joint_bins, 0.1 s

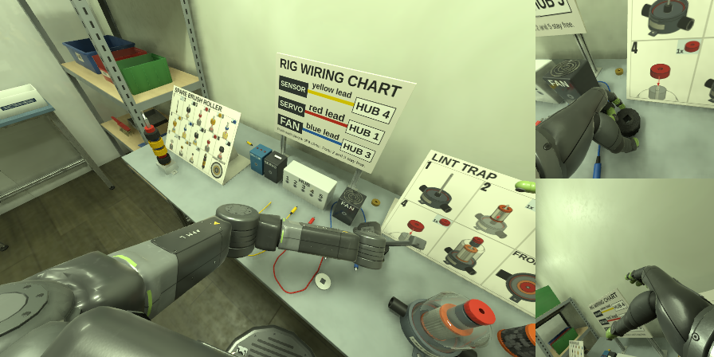R joints 153 25 145 129 112 96 84, 411 -299 437, 46 89 0, 82 -42 39, 96, tips 15 -12 123, 21 106 124, 4 106 125, -13 107 122, -28 104 102. L joints 54 -7 -90 72 12 -62 112, 455 -224 21, 7 -48 -88, -99 -14 0, 42, tips 15 -7 124, 15 -85 125, 7 -44 74, -10 -40 66, -21 -39 60. Torso joints 388. Base. Head 17 46. Camera 69 21 632, 67 21 -72, 30 -95 0

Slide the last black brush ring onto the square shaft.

128 128 128 128 128 128 128 255 128 128 128 128 128 128 128 128 128 128 128 128 128 128 128 128 128 128 128 128 128 128 97 128 127 128 128 129 128 128 128 128 128 128 128 128 128 128 128 128 128 128 128 128
